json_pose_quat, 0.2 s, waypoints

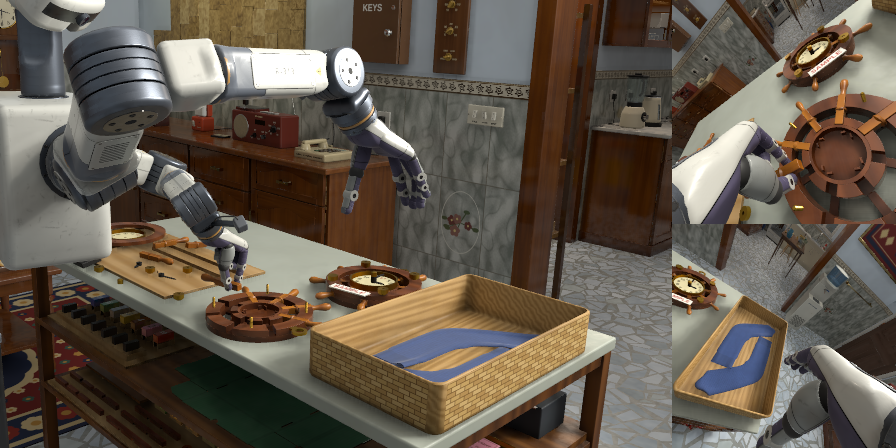R 436 -449 353, 0 0 -100, 100 0 0, 96, tips 15 -12 123, 21 106 124, 4 106 125, -13 107 122, -28 104 102. L 424 44 74, 1 4 -100, -89 -45 -3, 3, tips 16 -33 124, 16 -57 126, 7 -45 63, -10 -43 56, -22 -42 51. Base. Camera -231 -1323 599, 54 80 -25, 83 -55 3
{"right": {"position": [0.436, -0.449, 0.353], "rotation": [0.001, 0.708, 0.706, 0.000], "gripper": 0.096, "thumb": [0.015, -0.012, 0.123], "index": [0.021, 0.106, 0.124], "middle": [0.004, 0.106, 0.125], "ring": [-0.013, 0.107, 0.122], "little": [-0.028, 0.104, 0.102]}, "left": {"position": [0.424, 0.044, 0.074], "rotation": [0.019, -0.851, 0.525, 0.003], "gripper": 0.003, "thumb": [0.016, -0.033, 0.124], "index": [0.016, -0.057, 0.126], "middle": [0.007, -0.045, 0.063], "ring": [-0.010, -0.043, 0.056], "little": [-0.022, -0.042, 0.051]}, "base": [0.000, 0.000, 0.000]}

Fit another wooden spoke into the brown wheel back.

{"right": {"position": [0.435, -0.449, 0.353], "rotation": [0.001, 0.708, 0.706, 0.001]}, "left": {"position": [0.424, 0.044, 0.071], "rotation": [0.020, -0.866, 0.500, 0.008], "gripper": 0.000, "thumb": [0.017, -0.045, 0.121], "index": [0.018, -0.046, 0.122], "ring": [-0.011, -0.043, 0.055]}}
